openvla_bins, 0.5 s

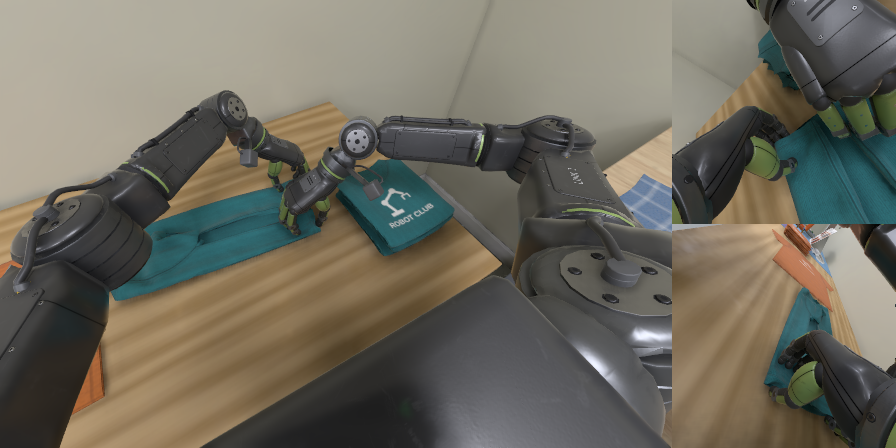R -65 4 581, -8 59 80, -92 28 -29, 36, tips 15 17 125, 21 68 126, 4 68 125, -12 67 122, -28 72 110. L -114 -95 651, -8 60 79, -92 26 -29, 31, tips 15 -24 125, 21 -72 125, 4 -69 125, -12 -70 121, -28 -70 109. Base. Head -28 55. Camera 496, 0 -57 -82

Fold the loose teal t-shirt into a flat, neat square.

123 130 127 126 125 131 40 128 126 128 128 121 128 128 121 128 128 121 128 128 120 128 123 129 127 125 125 130 34 128 122 128 128 133 128 128 134 128 128 133 128 129 134 128 128 128 128 128 128
